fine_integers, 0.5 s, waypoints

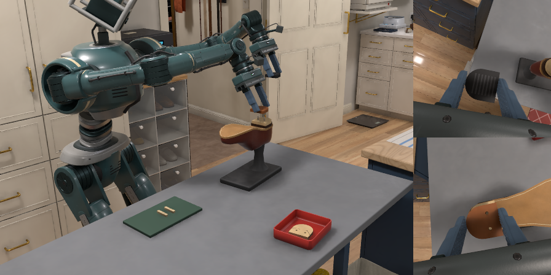R 571 116 230, 49 -8 -87, -17 -99 -1, 51. L 530 340 294, 47 -7 -88, -15 -99 -1, 48. Base. Camera 1161 -1303 687, -46 82 -34, 88 48 -3
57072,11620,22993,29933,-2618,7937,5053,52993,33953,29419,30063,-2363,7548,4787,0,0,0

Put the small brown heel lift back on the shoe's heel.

57841,11548,21201,29926,-2609,8002,4063,52988,33942,29436,30059,-2366,7550,3799,21,-15,1
